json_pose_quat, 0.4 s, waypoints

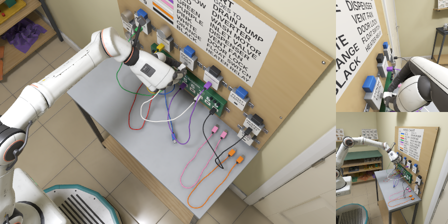R 826 -55 288, 68 -6 -74, -16 -98 -7, 4, tips 20 48 177, 22 81 179, 9 64 88, -15 61 79, -32 60 72. Base. Camera 362 -459 1368, 27 27 -92, 69 -72 -1
{"arm": {"position": [0.826, -0.055, 0.288], "rotation": [0.002, -0.927, 0.089, -0.364], "gripper": 0.004, "thumb": [0.020, 0.048, 0.177], "index": [0.022, 0.081, 0.179], "middle": [0.009, 0.064, 0.088], "ring": [-0.015, 0.061, 0.079], "little": [-0.032, 0.060, 0.072]}, "base": [0.000, 0.000, 0.000]}

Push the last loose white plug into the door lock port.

{"arm": {"position": [0.835, -0.054, 0.288], "rotation": [0.006, -0.928, 0.103, -0.359], "gripper": 0.000, "thumb": [0.023, 0.065, 0.172], "index": [0.025, 0.064, 0.172], "middle": [0.009, 0.064, 0.089], "little": [-0.031, 0.060, 0.071]}}
